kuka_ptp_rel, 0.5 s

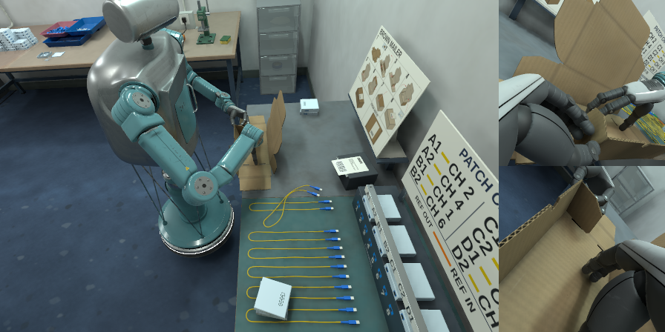R joints 49 35 -64 107 67 -59 -32, 411 -51 815, 8 2 -100, 3 100 3, 96, tips 14 -12 122, 21 106 124, 4 105 125. L joints -12 43 -26 112 137 -23 -31, 325 100 842, -8 -98 -17, -100 8 0, 10, tips 16 -35 122, 21 -57 123, 5 -63 124. Torso joints 292. Base. Camera 456 -878 1621, -7 68 -73, 100 2 -7

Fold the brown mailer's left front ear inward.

R: PTP_REL {A1 0.03, A2 -0.07, A3 -0.01, A4 -0.01, A5 -0.05, A6 -0.05, A7 0.07}
R: SET_middle({middle_x 0.1, middle_y 5.2, middle_z -0.3})
L: PTP_REL {A1 4.50, A2 -1.91, A3 -5.59, A4 -0.25, A5 -3.39, A6 4.21, A7 2.60}
L: GRIP(30.3)
L: SET_thumb({thumb_x -2.1, thumb_y 24.0, thumb_z 7.5})
L: SET_index({index_x 0.1, index_y -17.6, index_z 5.7})
L: SET_middle({middle_x 0.0, middle_y -5.2, middle_z 3.3})
